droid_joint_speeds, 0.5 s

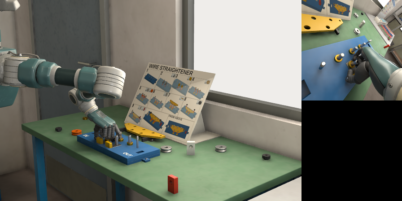R joints 82 65 -111 136 44 -103 144, 369 -273 22, 1 0 -100, 37 -93 0, 21, tips 17 22 106, 17 71 107, 6 43 68, -10 41 60, -22 40 54. Torso joints 665. Base. Camera -767 -1571 602, 71 66 -23, 68 -74 -2

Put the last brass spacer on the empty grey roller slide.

[0.30, 0.02, 0.08, 0.12, 0.31, -0.15, -0.08, 0.84, 0.001, 0.006, -0.001, 0.001, -0.009, -0.001, 0.000, 0.000, 0.002, 0.000, 0.000, 0.006, 0.001, -0.002, 0.006, -0.005, 0.000, 0.000, 0.000]
